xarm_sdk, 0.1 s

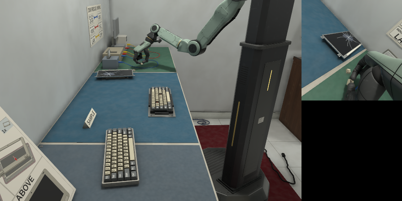R 626 306 42, 1 0 -100, 20 98 0, 2, tips 23 40 129, 25 69 131, 8 54 76, -14 51 68. Base. Camera -861 1119 505, 78 -47 -41, -52 -86 0
arm.set_servo_cartesian([625.9, 305.6, 41.7, 179.8, 0.3, 168.7])
arm.set_gripper_position(18)
arm.move_thumb(22.5, 39.8, 128.6)
arm.move_index(24.6, 68.8, 130.6)
arm.move_middle(8.3, 53.7, 75.7)
arm.move_ring(-13.6, 50.7, 67.6)
base.move(0.0, 0.0, 0.0)

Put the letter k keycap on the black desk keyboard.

arm.set_servo_cartesian([600.1, 322.1, 63.8, 177.8, 2.0, 167.2])
arm.set_gripper_position(4)
arm.move_thumb(23.2, 45.3, 126.4)
arm.move_index(25.4, 63.8, 128.2)
arm.move_middle(8.3, 53.7, 75.6)
arm.move_ring(-13.6, 52.0, 67.2)
